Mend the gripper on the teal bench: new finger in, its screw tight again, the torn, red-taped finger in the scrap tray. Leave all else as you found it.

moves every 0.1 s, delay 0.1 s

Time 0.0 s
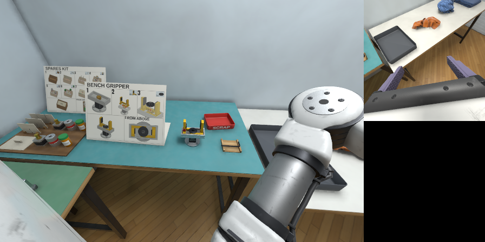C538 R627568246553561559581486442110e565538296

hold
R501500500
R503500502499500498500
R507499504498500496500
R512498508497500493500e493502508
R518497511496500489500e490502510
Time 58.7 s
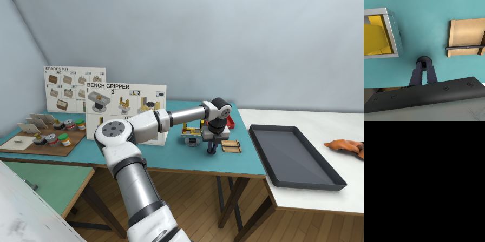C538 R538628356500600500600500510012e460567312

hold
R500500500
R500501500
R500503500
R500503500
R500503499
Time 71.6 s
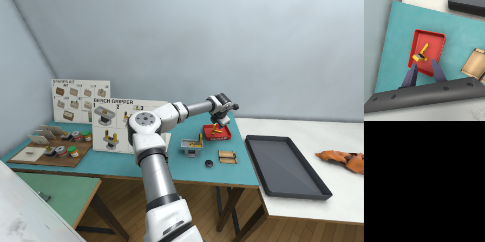C538 R555628402515591540543530415035e478565321

R500508479489529514500e514485502
R500505479489530512500e514485502
R501502480489529510500e514486501
R501500480490529508500e514486501
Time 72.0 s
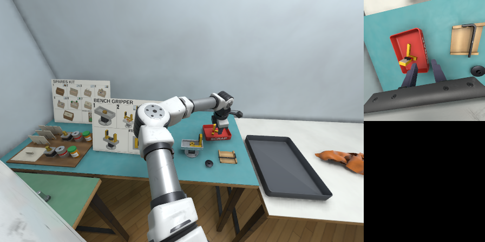C538 R555630393511597520499521402035e483559322

R502498481490528506500e513487500
R503496482491527504500e513486500
R504495484492525503500e512488500
R504494485492523501500e511490500
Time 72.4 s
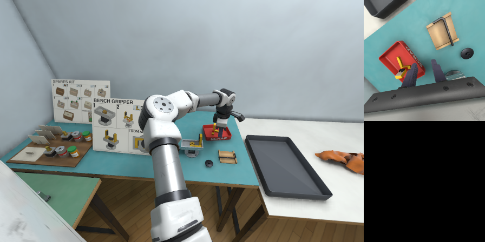C538 R557629386509599505461508408035e488554322

R503493487493520500500e508492499
R503493490494517499500e508492499
R503494491496515499500e507493499
R503495493497512499500e506495500
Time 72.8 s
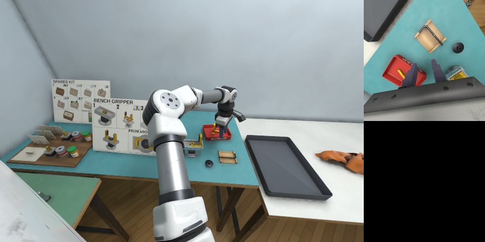C538 R558626381510599494439501421035e491550321

R503496495497508499500e504498500
R501497498498504499500e503498500
R500500499
hold
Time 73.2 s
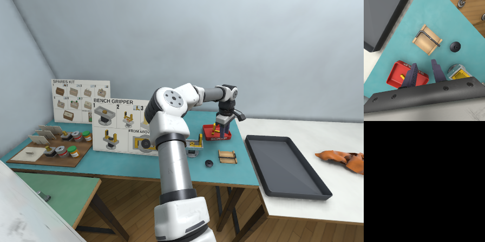C538 R559625380511599491433500426035e492549321

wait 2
B505500506
B515500518
B527499532
B538499545
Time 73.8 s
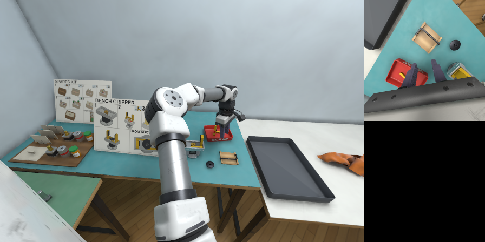C537 R559625380511599491433500426035e492549323

B548500556
B556501566
B561501572
B564501576
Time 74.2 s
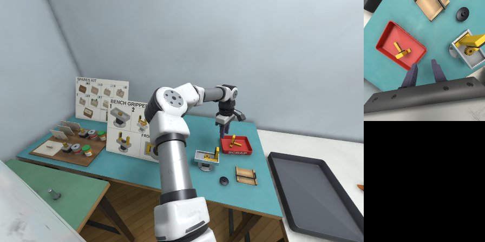C538 R559625380511599491433500426035e490549324

B564501577
B563501575
B559501570
B552501562
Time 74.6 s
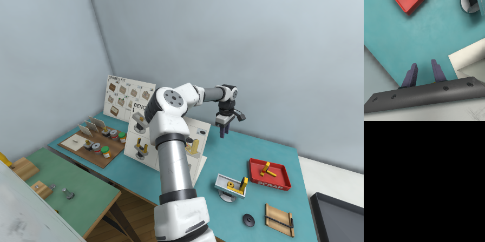C538 R559625380511599491433500426035e491549324

B544501552
B534500541
B523500528
B510499513
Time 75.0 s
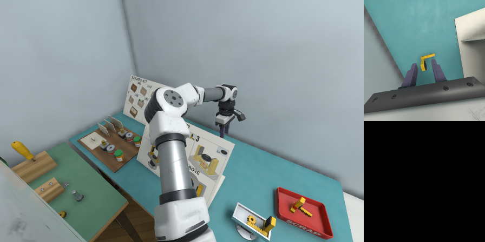C538 R559625379511599490433500426035e492549321

hold
hold
hold
hold
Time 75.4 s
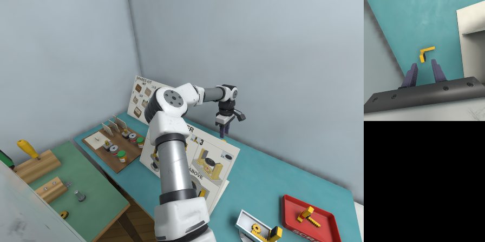C538 R559625380511599491433500426035e492549321

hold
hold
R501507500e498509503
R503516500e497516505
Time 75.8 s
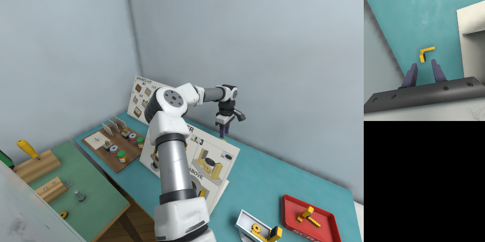C538 R559625380511599491433500426035e492550322

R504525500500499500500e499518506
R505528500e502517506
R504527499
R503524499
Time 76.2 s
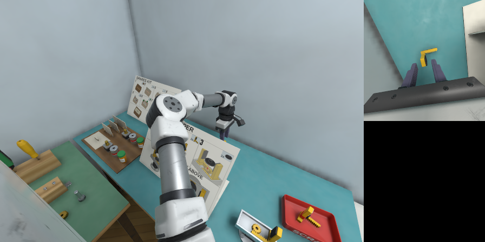C538 R560635380511599491434500425035e492557324

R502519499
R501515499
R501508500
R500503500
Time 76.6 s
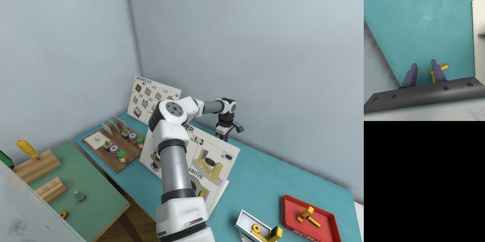C538 R561642379511599491434500425035e493561325

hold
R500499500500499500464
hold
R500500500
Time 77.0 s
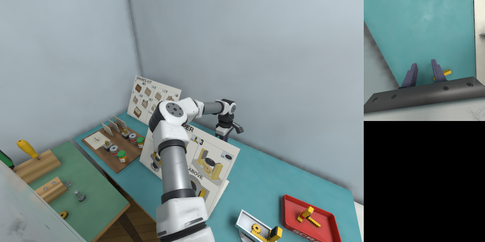C538 R561642380511599491434500424035e493560325

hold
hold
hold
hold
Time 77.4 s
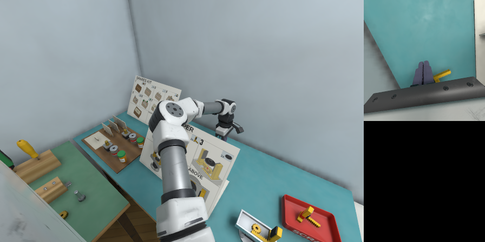C538 R561643380511599491435500424000e493560325

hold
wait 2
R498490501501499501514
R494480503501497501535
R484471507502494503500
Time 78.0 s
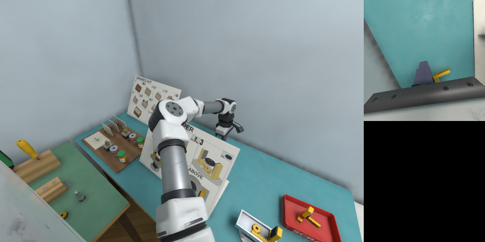C538 R560639380510599492436500423005e492558324

R474470511503490504500
R464480515504487506500e484490493
R460493517504486506500e484498495
R465501515503488505500
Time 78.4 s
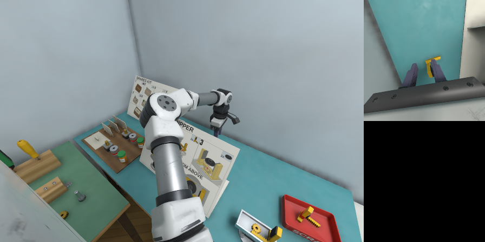C538 R547631385504600498449500414035e487554321

R475501511502492504500
R488500505501496502500
hold
hold
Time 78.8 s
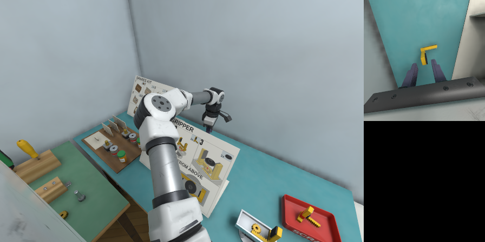C538 R540631388501600500456500410035e485553320

hold
R500508500501500501500
R500516500
R501523499
R501523500
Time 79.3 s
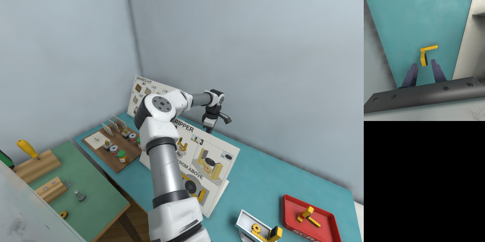C538 R540635388500600501456500410035e485555321

R501520500
R500515500
R500509499
hold
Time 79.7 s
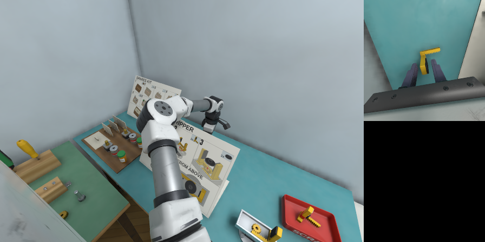C538 R540643388500600501456500410035e485559322

hold
R500499501500500500465
hold
hold
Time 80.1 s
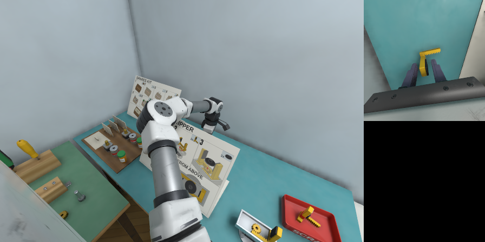C538 R540643388500600501456500410029e485559322

hold
hold
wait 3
R500491500
R500480500500499500500
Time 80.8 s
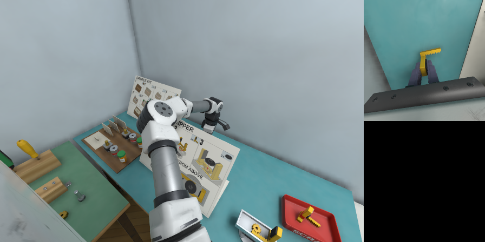C538 R540643388500600501456500410015e485558322

R501466501500494500500
R502459503500488500500e502485496
R504457506500478500500e504488497
R505461507500469500500e508489499
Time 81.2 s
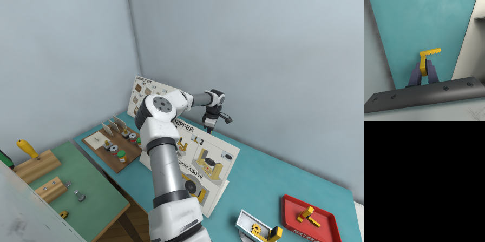C538 R541629389500600501467501406015e486552321

R506466508501468500500e507494500
R506472507501473500500e507497501
R503481505500481500500e505500501
R502487503500488500500e503500501
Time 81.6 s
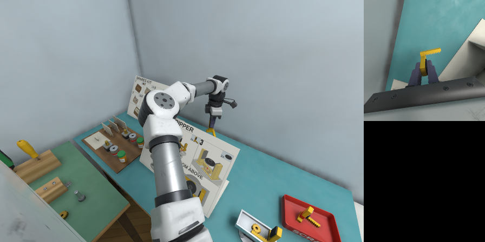C538 R543616392500600501508501400015e489550321

R501493501500494500500e501501501
hold
hold
hold
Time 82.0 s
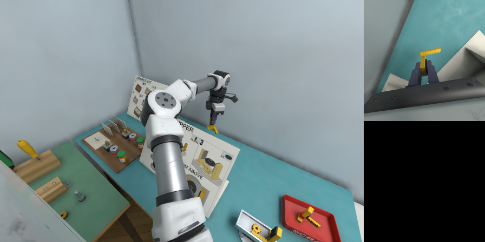C538 R544613392500600500515500401015e489551321

B497499498
B490495493
B480489486
B469482479
B460477472
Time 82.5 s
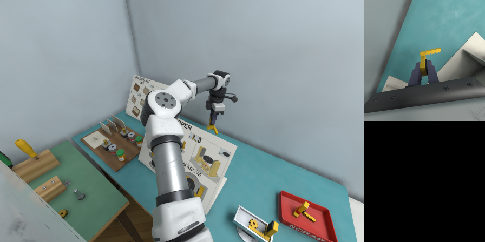C538 R544613392500600500515500401015e490551318

B452473467
B446470462
B441468459
B439467458
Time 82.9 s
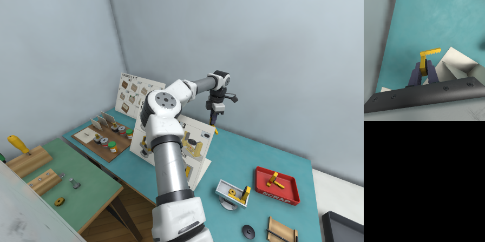C538 R544613392500600500515500401015e491551317

B439467458
B442468460
B447471463
B453474467
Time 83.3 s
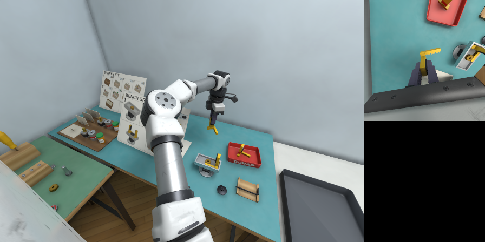C538 R544613392500600501515501401015e491551318

B461478472
B470483479
B481489486
B491495494
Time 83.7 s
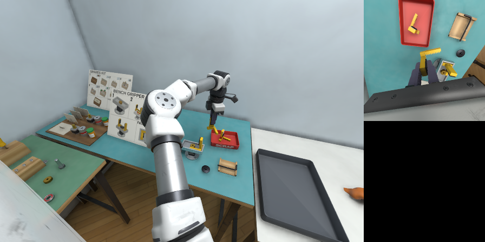C537 R544613392500600501515501401015e489551321

hold
hold
hold
hold
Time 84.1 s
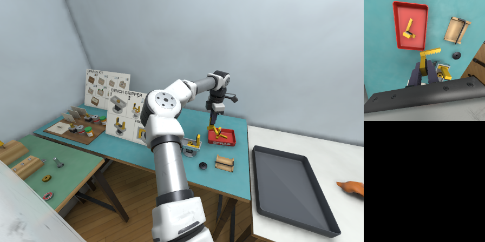C538 R544613392500600500515500401015e489551321

hold
hold
hold
R495500502500496500500
R489500504500491501500
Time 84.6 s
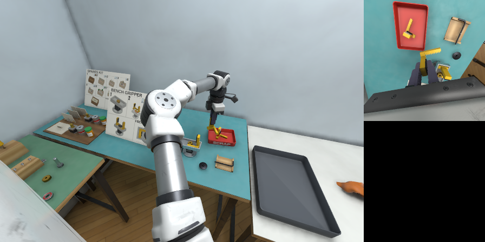C538 R544613392500600500516500401015e489551321

R481501507500484502500
R476501508499479502500
R468502505499473503500
R461502499498468503500
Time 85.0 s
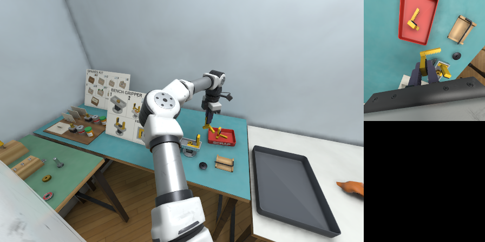C538 R535613395498600499539500408015e487551320

R455502491498464503500e474500492
R453502484498462503500e466500487
R454502476497463503500e461501483
R459503470497467502500e459504482
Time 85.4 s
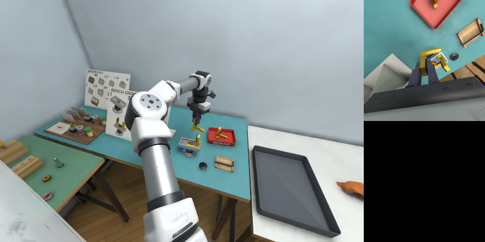C538 R517615391495600494579500439015e474550315

R469509473497475502500e464510484
R479516481498483501500
R491518490499491501500
R497517496
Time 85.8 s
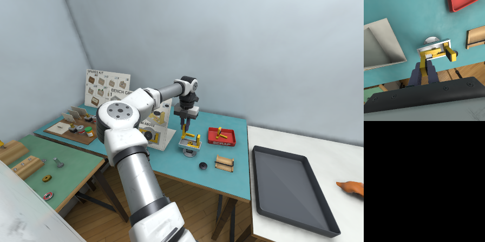C538 R505619381496599489595500468015e463554310

R500510499500500500500
hold
hold
hold
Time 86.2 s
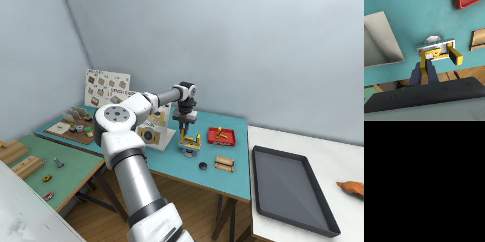C538 R505623381496599489595500469015e462555310

R500500501
R500501502
R500502502499500499500
R500502501
R500503501
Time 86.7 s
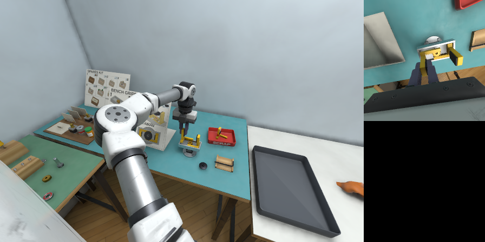C538 R505623381497599488595499469015e463556311

R500503500
R500504500
R500503500
R501502502
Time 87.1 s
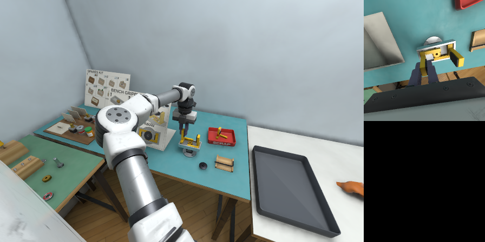C538 R505624381497599488595499469015e463556311

hold
R500503501503499499500
R500502499506499498500
R499501498508500497500
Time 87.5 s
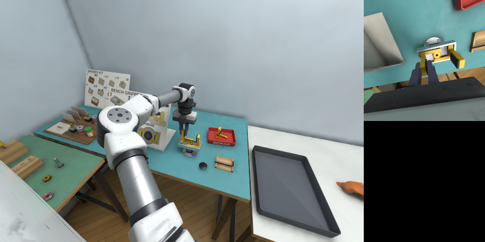C538 R505625381498599490595499469015e461556310

R500502498507500498500
R500503499504500499500
R500505499502500499500
R500506499
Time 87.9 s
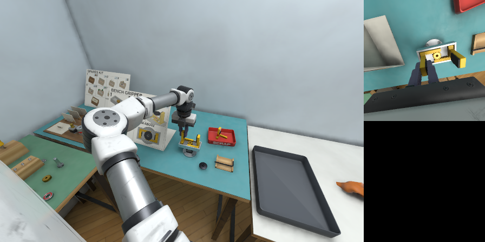C538 R505626381500600497595500469015e458556307

R500506499
R500503500
hold
hold
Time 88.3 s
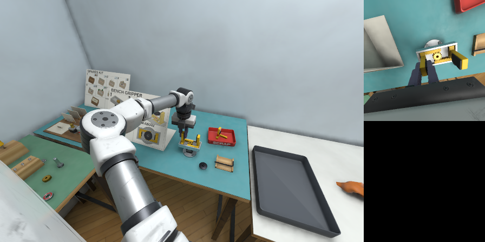C538 R505628380500600498595499469015e457556307

R500502500499500500518
hold
hold
hold
hold
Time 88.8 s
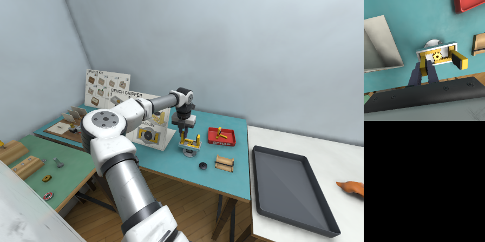C538 R505628380500600498595499469019e457556307

hold
R500499500
hold
R500495500
R500486500
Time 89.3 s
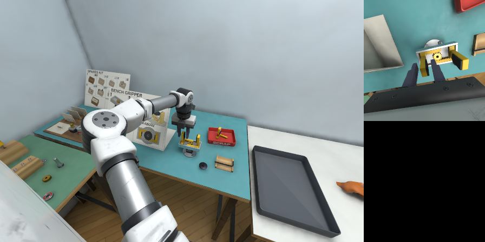C538 R505628380500600497595499469033e457556307

R502475495
R506467486501499500500e494488490
R514470473501497500500e488492486
R522482459500496500500e483502486
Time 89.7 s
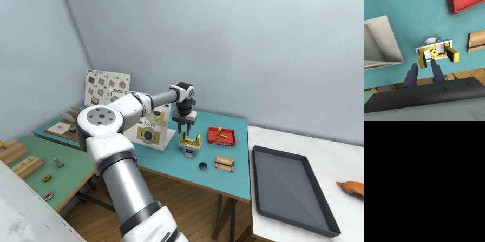C538 R507618377500600498595499470033e455552303

R530498452500495500495e485505489
R534514454501495500500
R536528462501494499493
R535540472500494499500
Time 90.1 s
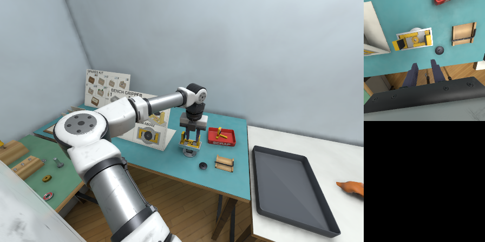C538 R519619358500600500597500477026e451553301

R532546483500495500500
R526546492500497500500
R517539497500498500500
R508529498
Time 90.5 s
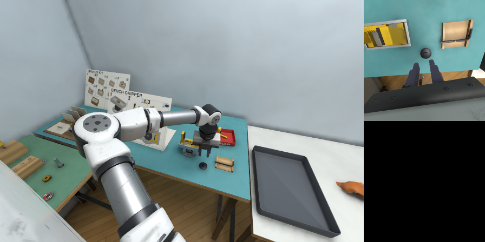C538 R530637352500600500599500483026e456560307

R502517500
R500507500
hold
hold
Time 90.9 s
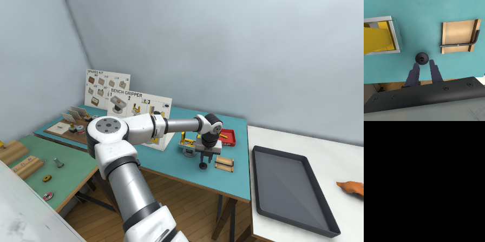C538 R532643352500600500599500484026e457562309

hold
hold
R498503500500504500500
R497507501500509500500
R496513501500512499500
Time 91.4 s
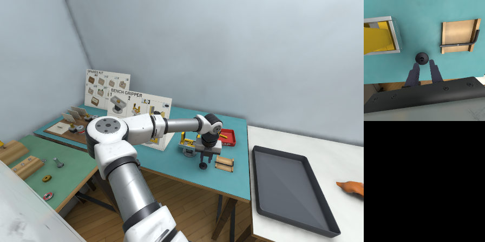C538 R531644352500600500598500480026e456563308

R496516501500512499500
R497517500500507500500
R499515500
R500509500
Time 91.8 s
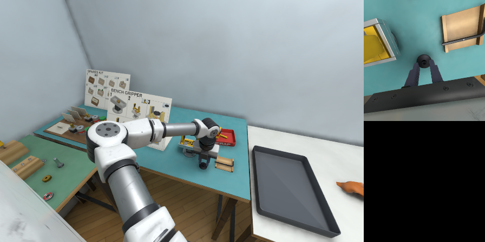C538 R530650353501600500595499468026e456567309

R500504500
hold
R500500500500500500474
hold
hold
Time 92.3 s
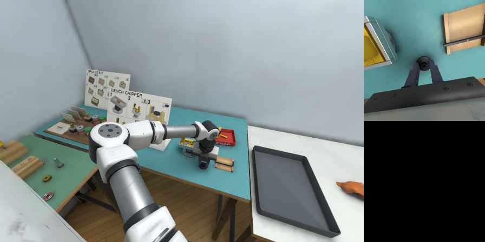C538 R530652353500600500595500468026e456567309

hold
hold
hold
hold
